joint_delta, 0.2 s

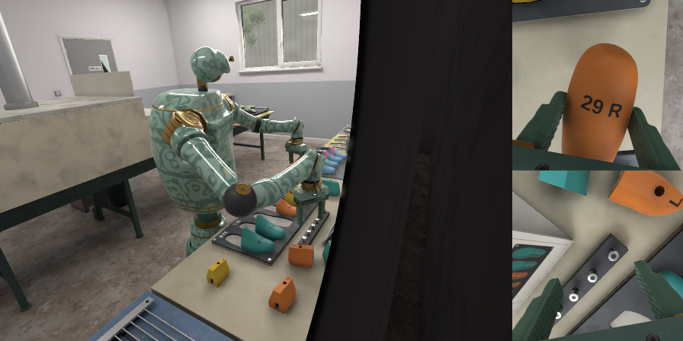R joints 58 41 -62 102 104 -119 -27, 460 -211 111, 0 0 -100, -87 -50 0, 74. L joints 42 56 -45 113 104 -120 -48, 412 308 115, 0 0 -100, -73 68 0, 63. Torso joints 363. Base. Camera 412 -1032 625, -15 92 -37, 99 14 -6

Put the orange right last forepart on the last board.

R496541532424484539495500 L556444412542508474810490 B500500500
